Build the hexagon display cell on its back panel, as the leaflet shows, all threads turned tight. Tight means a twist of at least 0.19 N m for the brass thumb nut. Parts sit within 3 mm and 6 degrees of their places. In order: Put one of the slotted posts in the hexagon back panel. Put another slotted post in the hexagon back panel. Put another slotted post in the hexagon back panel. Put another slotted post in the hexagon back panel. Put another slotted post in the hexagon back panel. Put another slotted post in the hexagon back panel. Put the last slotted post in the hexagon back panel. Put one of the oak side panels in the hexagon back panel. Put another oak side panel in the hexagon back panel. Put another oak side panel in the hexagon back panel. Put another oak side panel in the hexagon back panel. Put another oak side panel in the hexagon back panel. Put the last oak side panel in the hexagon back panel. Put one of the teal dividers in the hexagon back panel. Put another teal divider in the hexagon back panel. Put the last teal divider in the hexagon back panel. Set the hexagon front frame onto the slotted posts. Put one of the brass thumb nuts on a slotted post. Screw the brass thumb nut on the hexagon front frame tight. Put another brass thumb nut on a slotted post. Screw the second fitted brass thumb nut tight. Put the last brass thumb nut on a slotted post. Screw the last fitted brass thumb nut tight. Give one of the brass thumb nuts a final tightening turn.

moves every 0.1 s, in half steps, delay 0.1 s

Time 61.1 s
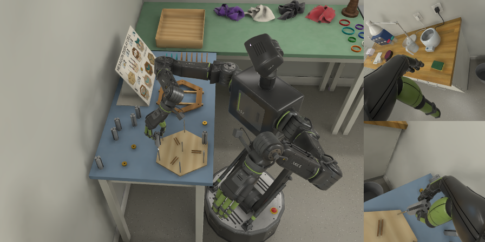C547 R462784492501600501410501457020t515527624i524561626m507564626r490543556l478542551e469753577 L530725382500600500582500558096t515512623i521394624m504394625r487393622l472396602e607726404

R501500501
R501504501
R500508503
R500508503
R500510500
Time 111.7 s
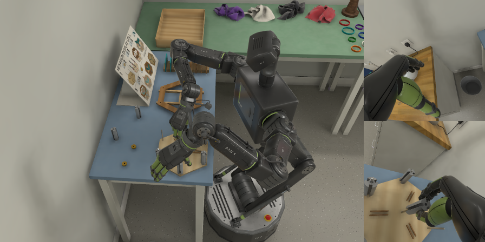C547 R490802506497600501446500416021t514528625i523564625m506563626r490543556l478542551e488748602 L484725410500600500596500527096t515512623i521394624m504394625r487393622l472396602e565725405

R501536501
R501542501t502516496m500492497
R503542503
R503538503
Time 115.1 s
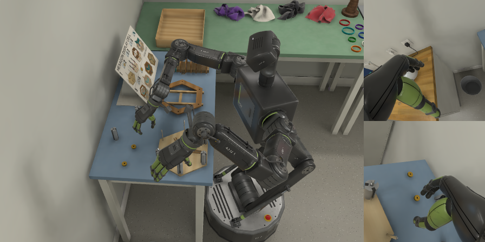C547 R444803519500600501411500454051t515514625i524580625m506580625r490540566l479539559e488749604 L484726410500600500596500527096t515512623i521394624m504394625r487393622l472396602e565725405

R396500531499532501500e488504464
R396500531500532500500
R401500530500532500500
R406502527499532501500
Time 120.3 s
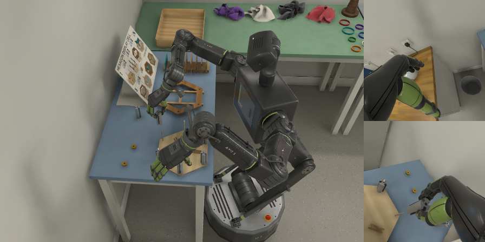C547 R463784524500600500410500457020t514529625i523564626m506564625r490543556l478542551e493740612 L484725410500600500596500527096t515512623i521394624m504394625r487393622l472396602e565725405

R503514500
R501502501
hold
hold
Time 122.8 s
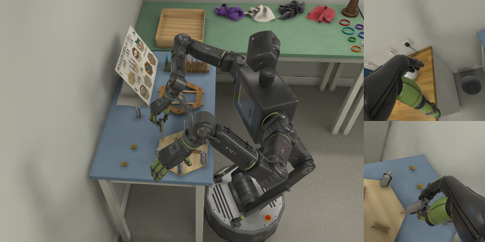C547 R464797524500600500409500459020t514529625i523564626m506564625r490543556l478542551e492746612 L484725410500600500596500527096t515512623i521394624m504394625r487393622l472396602e565725405

R503522500
R503534500e497508497
R501542501e497512497
R501548501
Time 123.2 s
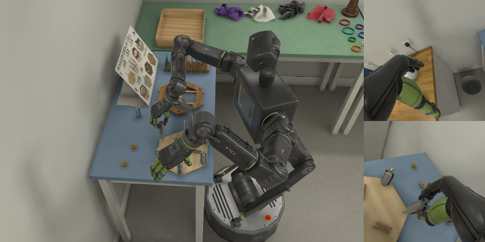C547 R464804524500600500409500459020t514529625i523564626m506564625r490543556l478542551e491749611 L484725410500600500596500527096t515512623i521394624m504394625r487393622l472396602e565725405

R503550503
R501544501
R501536501
R501524501
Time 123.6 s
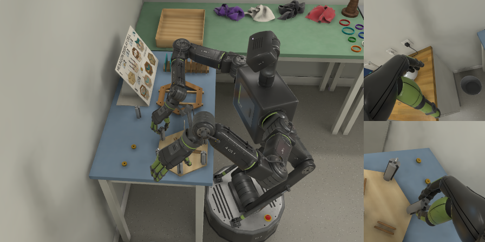C547 R464813524500600500409500459020t514529625i523564626m506564625r490543556l478542551e491753611 L484725410500600500596500527096t515512623i521394624m504394625r487393622l472396602e564725405

R503516503
hold
R501500501
hold
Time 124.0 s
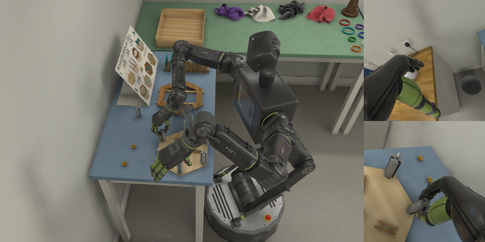C547 R464817524500600500409500459020t514529625i523564626m506564625r490543556l478542551e491756611 L484725410500600500596500527096t515512623i521394624m504394625r487393622l472396602e564725405

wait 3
R501500501
hold
hold
Rt500508498i500496499m500496499
Rt500499500i500499500m500499500
Rt500498500i500502500m500502500
Rt500496500i499504500m500504500
Rt500491500i500511500m500511500r500499502l500499501
Rt501485500i500515500m500515500r501497503l501497503
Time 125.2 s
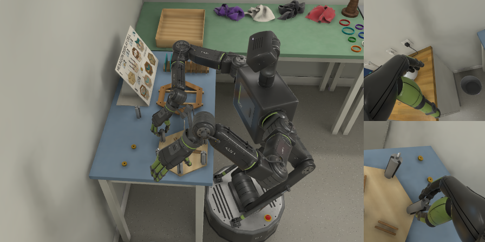C547 R464817524500600500409500459027t514525625i523567626m506567626r490543556l478542551e491756611 L484725410500600500596500527096t515512623i521394624m504394625r487393622l472396602e564725405

Rt501489500i500511500m500511500r500498506l500499504
Rt501495500r500499504l500499503
Rr500500503l501499506
Rr500500502
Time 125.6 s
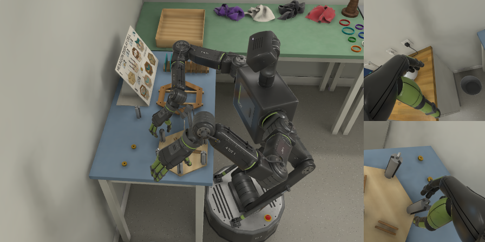C547 R464817524500600500409500459051t515513625i523580626m506580626r490540561l478540555e491756611 L484725410500600500596500527096t515512623i521394624m504394625r487393622l472396602e564725405

Rr500500502
Rr500500502
R501486501r500500502
R501466501r500500502
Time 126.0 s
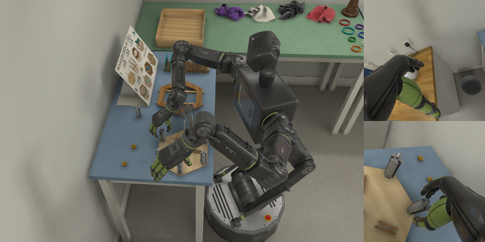C547 R464817524500600500409500459051t515514625i523580626m506580626r490540564l479539559e491756611 L484725410500600500596500527096t515512623i521394624m504394625r487393622l472396602e564725405

R496450510500496500500
R483442525500488500500r500500501
R468448545500478500500e528476546
R455466560500470500500e536484557
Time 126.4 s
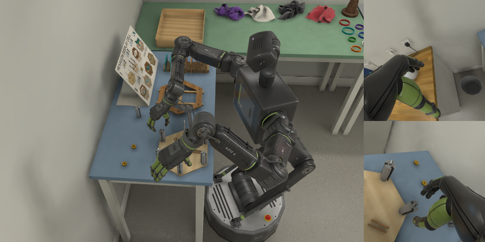C547 R462806527500600500412500453051t515514625i523580626m506580626r490540566l479539559e493752614 L484725410500600501596500527096t515512623i521394624m504394625r487393622l472396602e565725405

R447484571500464500500
R445492573500462500500
R445494573500462500500
R445498573500462500500
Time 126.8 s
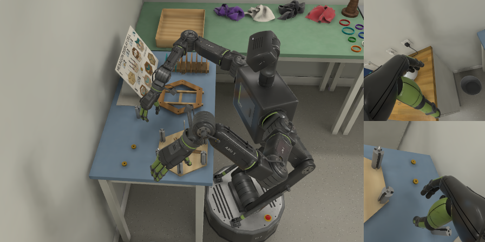C547 R448803544501600500429501429051t515514625i523580626m506580626r490540566l479539559e502751628 L484725410500600500596500527096t515512623i521394624m504394625r487393622l472396602e564725405

R445500573501462501500
R447500571501462501500
R449500569500462500500
R452502563499464501500
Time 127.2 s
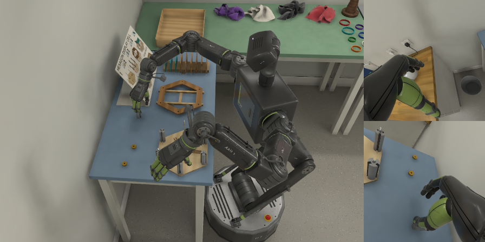C547 R437803557501600500449501414051t515514625i523580626m506580626r490540566l479539559e503754630 L484725410500600500596500527096t515512623i521394624m504394625r487393622l472396602e564725405

R461510552500470503500
R473518538501478501500
R486524522501488501500
R496526510e494506494
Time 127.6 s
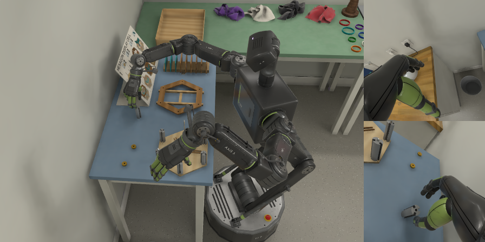C547 R429806567501600500467500406051t515514625i523580626m506580626r490540566l479539559e501758627 L484725410500600500596500527096t515512623i521394624m504394625r487393622l472396602e565725405

R501518501500498500500e494500494
R503508500
hold
hold
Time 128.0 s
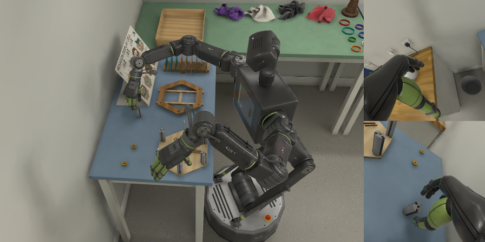C547 R429810568501600500468500405051t515514625i523580626m506580626r490540566l479539559e500758626 L484725410500600500596500527096t515512623i521394624m504394625r487393622l472396602e565725405

hold
hold
hold
R501496499
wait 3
R503510500t500505500i500495500m500494500
R503524500
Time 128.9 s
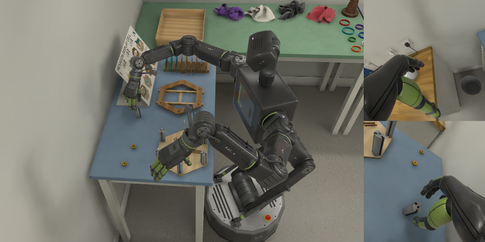C547 R429811568501600500468500405049t515515625i523579626m506579626r490540566l479539559e500759626 L484725410500600500596500527096t515512623i521394624m504394625r487393622l472396602e565725405

R503532500t500505500i500495500m500494500
R501528501t500505500i500494500m500494500
R503522500t500505500i500494500m500494500
R503516500t500506500i500494500m500494500
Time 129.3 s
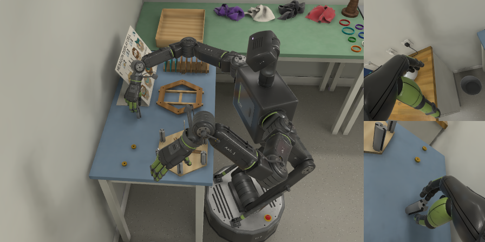C547 R429817568501600500468500405036t515520625i523572626m506571626r490540566l479539559e500761626 L484725410500600500596500527096t515512623i521394624m504394625r487393622l472396602e565725405

Rt499506499i500494499m500494499
Rt499506499i500494499m500494499
Rt500506500i500494500m500495500
Rt500499500m501500500
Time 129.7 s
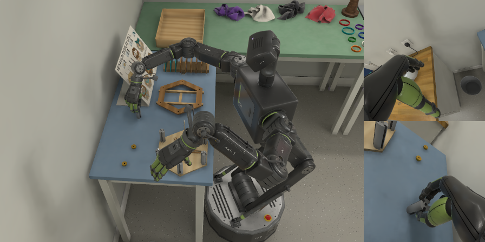C547 R429819568501600500468500405023t515526624i523565625m506564625r490540566l479539559e500762626 L484725410500600500596500527096t515512623i521394624m504394625r487393622l472396602e565725405

Rt500502499i500501500m500499499
R503496500t501509497i500499498m500497498r500500499l500500499
R503478500t501515496i499496498m500494498r500500497l500500497
R503454500i499494498l501500497
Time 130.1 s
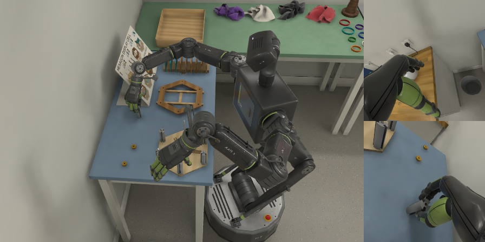C547 R429818568501600500468500405021t515528624i524564625m506564625r490540565l479539559e500762626 L484725410500600500596500527096t515512623i521394624m504394625r487393622l472396602e565725405

R503430500m500493498r500500497
R503414500i499493498r500500497l501501497
R510402496e497458497
R521396490500498500500i499494499r500500497l500500498
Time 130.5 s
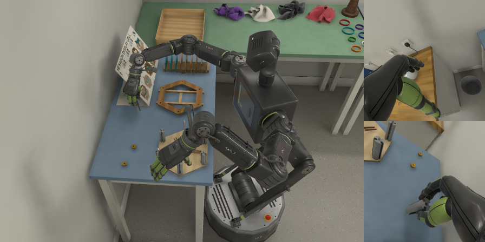C547 R429803568501600500468500405020t515529624i523564625m506564625r490540561l479539555e500758627 L484725410500600500596500527096t515512623i521394624m504394625r487393622l472396602e565725405

R540400481500496500500r500500497l500500498
R557412473501494499500
R577432464501492499500
R590454458500490500500r499501499l500501499
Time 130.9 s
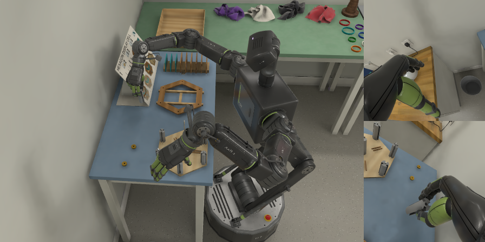C547 R439782563501600500471500404020t515529624i523564625m506564625r491540558l479540553e502750629 L484725410500600500596500527096t515512623i521394624m504394625r487393622l472396602e565725405

R595476455500488500500e519492520
R598490452500488500500e520490517
R600496451499488499500r500501499l500501499
R601498452499488499500
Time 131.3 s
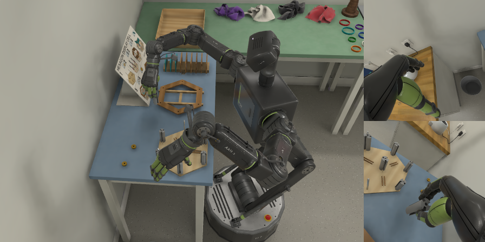C547 R460778553500600501479501402020t515529624i523564625m506564625r490541557l479541552e507747633 L484726410500600500596500527096t515512623i521394624m504394625r487393622l472396602e564725405

R601498452499490499500
R598500452499490499500r500502499
R591502456499488499500
R581506460500490500500
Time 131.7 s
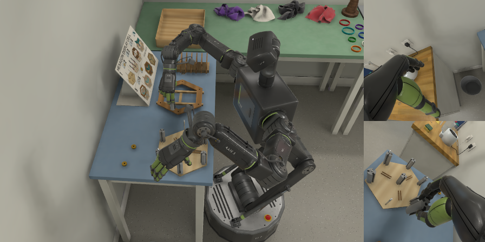C547 R481778543500600500487500401020t515529624i523564625m506564625r490542556l478541551e509747635 L484725410500600500596500527096t515512623i521394624m504394625r487393622l472396602e564726405

R561516471500492500500
R540524481e497498500
R520526492
R507522499
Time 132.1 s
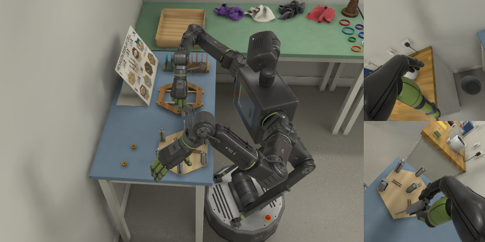C547 R492782537500600501492501400020t515529624i523564625m506564625r490543556l478541551e508746634 L484725410500600500596500527096t515512623i521394624m504394625r487393622l472396602e564725405

R503514503
hold
R501498501
hold
hold
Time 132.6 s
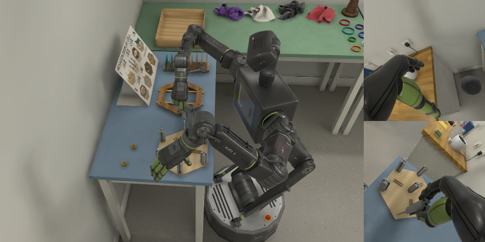C547 R493785537500600500492500400020t515529624i523564625m506564625r490543556l478541551e508747634 L484725410500600500596500527096t515512623i521394624m504394625r487393622l472396602e564725405

R501502501499498499500
R501508501497498500500
R501510501
R504510501499498501500
